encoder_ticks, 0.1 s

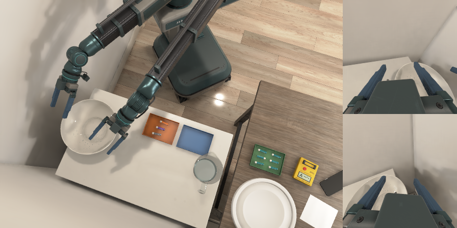R joints 72 69 66 27 -35 -12, 329 -851 183, 49 -71 -51, -87 -40 -29, 80. L joints -59 220 213 26 -32 -10, 539 -747 192, 24 -85 -47, -86 -41 30, 79. Torso joints 637. Camera 785 -556 1203, -23 11 -97, 43 90 0
2872,69,66,2351,1654,1915,80,1379,220,213,2347,1686,1930,79,637

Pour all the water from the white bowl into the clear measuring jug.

done
